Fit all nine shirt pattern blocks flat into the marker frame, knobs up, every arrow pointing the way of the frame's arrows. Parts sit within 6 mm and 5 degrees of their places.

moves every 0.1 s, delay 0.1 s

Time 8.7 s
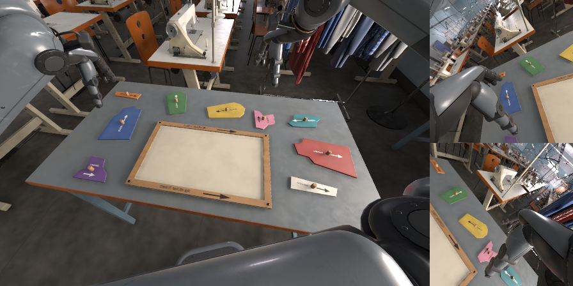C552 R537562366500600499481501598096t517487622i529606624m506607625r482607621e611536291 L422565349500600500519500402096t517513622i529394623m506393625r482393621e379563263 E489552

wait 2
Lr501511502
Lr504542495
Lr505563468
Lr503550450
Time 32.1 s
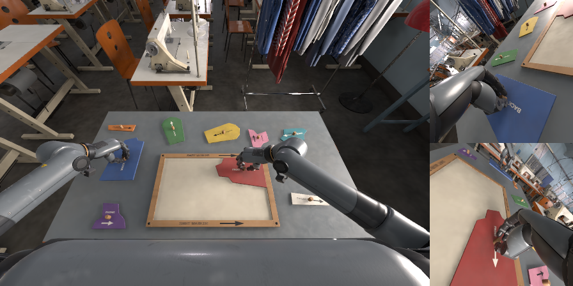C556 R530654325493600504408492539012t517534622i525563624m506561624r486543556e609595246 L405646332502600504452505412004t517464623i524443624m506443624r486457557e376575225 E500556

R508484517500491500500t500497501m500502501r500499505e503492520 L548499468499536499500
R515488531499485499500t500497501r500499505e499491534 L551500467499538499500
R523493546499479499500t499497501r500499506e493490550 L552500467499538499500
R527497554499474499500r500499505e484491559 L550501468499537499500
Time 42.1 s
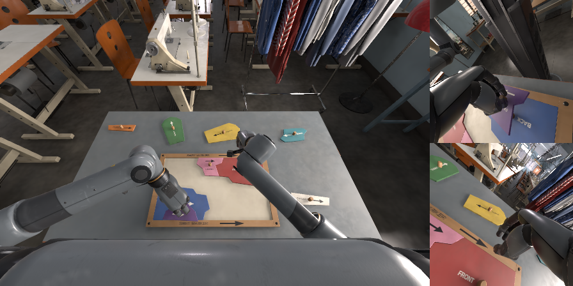C556 R529646346498600507500493600019t516529624i525564625m506565625r487541566e580616245 L470646282502600497424504565004t517464623i524444624m506443624r486457556e381585250 E500556

R559500525499517500500e509495507 L563500504e543538529
R560499525500518499500e507496509 L554503503
R559499525500518499500e505496512 L543506502t503485495i499509497
R558499525500517499500e505495514 L528510502
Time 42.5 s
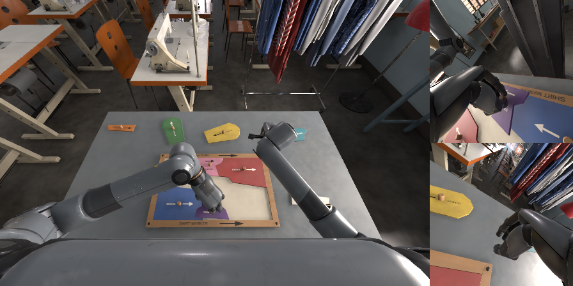C556 R555647357500600506527494596019t516529624i525564625m506565625r487541567e583614247 L496646284501600497424503565004t517464623i524444624m506443624r486457556e399601263 E500556

R558499525500517500500e504495517 L515513502
R558499524500518500500e504494519 L505512501t502486495m500506497
R556499523500517499500 L500509500i499508496
R548501520500514499500 Lt502487495m500505497
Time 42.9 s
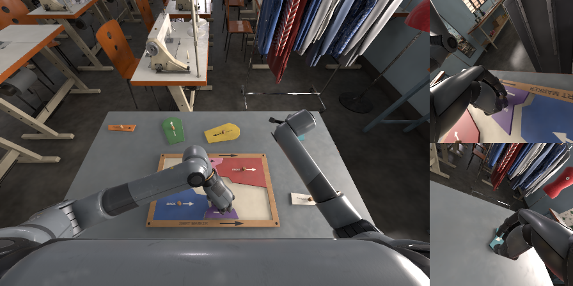C556 R581647368501600505551496586019t516529624i525564625m506565625r487541567e586612255 L502651284502600497424504565004t517464623i524444625m506444624r486457556e406605266 E500556

R538504516500511500500 Li499508497
R525508511500508499500 L500500500t502485495i499509497m500506497
R513510506501504499500 Lt502481493i499511496m500508497
R504509502 Lt503480492i499512495m500509496
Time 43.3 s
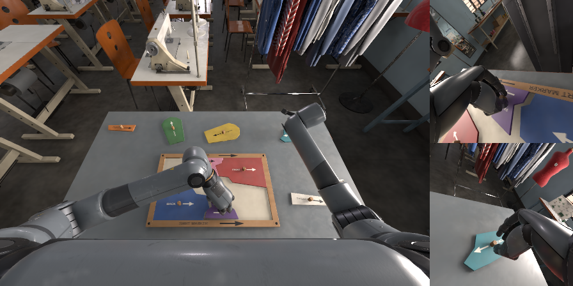C556 R596649374502600504564496577019t516529624i525564625m506565625r487541567e586609263 L502652284502600497424504565004t517464623i524443624m506444623r486457556e406606265 E500556

R501506500500501500500 Lt503481493
Lt503482493m500508496
Li499511496
Lt502483494i499510496
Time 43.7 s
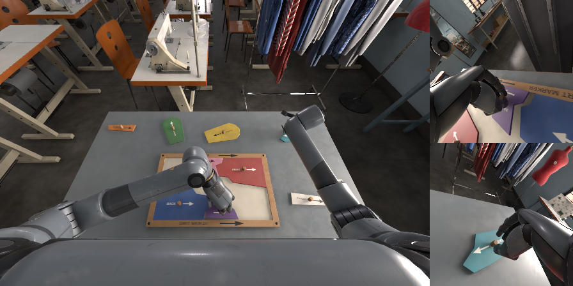C556 R597652374502600504565496576019t516529624i525564625m506565625r487541567e585609263 L502652284502600497424504565004t517464623i524444624m506444623r486457556e406606266 E500556

Lm500507496
R500500500 Lt502484495m500507497
R499501501 L498502500499498497500t502485495i499509497m500506497
R499503501 L497504500498496495500
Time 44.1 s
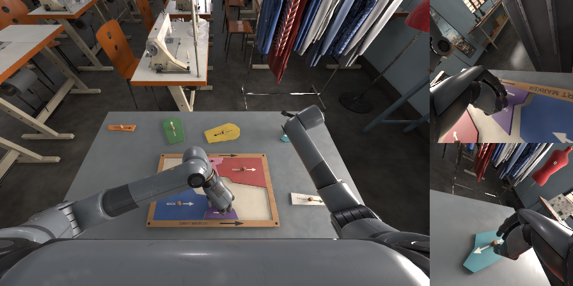C556 R597652375502600504565496576019t516529624i525564625m506565625r487541567e585609263 L502652284503600497424504565004t517464623i524444624m506444624r486457556e406606266 E500556

R499508501 L498505500498497496500
R500512500 L499506499t502486495
R500512500 L500507500t502487496i499508497m500505498
R500510500t500504500i500496500m500496500 L500507500t502488496
